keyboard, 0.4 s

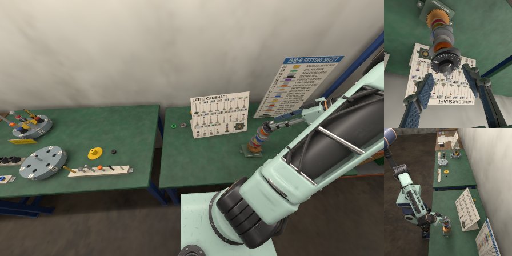R 427 480 424, -44 82 36, -64 0 -77, 62. Base. Camera 805, 0 78 63, 100 0 0

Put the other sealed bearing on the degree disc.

> a39 r46
